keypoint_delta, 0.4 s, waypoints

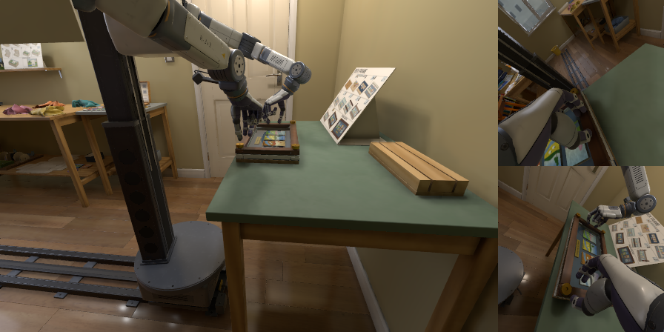R -22 187 682, 0 100 0, 43 0 90, 33, tips 15 23 124, 24 71 125, 6 71 125, -10 40 66, -22 39 59. L 105 218 1009, 0 100 1, 99 0 -16, 33, tips 15 -23 124, 24 -71 125, 6 -71 125, -10 -40 66, -22 -39 59. Base. Camera 1078, -1 40 92, 100 3 0

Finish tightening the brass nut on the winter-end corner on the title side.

R489503502509500492491500508t500500500i500500500m500500500r500500499l500500500 L500513499505501500496501501t500500500i500500500m500500500r500500499l500500500 B500500500
